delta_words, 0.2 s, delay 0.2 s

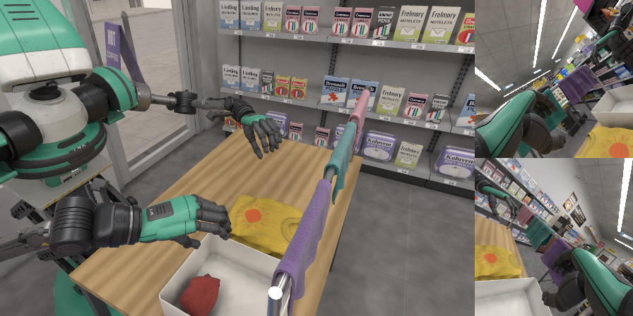R -62 403 363, 49 85 19, 80 -52 31, 45, tips 15 17 124, 21 77 125, 4 77 125, -12 78 122, -27 79 109. L 68 425 684, 31 69 -66, -30 73 62, 46, tips 15 -16 124, 21 -77 126, 4 -77 125, -13 -77 122, -28 -80 110. Base. Camera 666, -1 55 84, 100 2 0

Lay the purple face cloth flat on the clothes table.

R right 13 up 18 near 14 tipaway 2 cw 8 tipright 8 open 1t500500500i500500500m500500500r500501500l500500500 L right 10 up 24 near 48 tipnear 5 ccw 5 tipright 3 close 1t500500500i500500500m500500500r500500500l500499500 B500500500
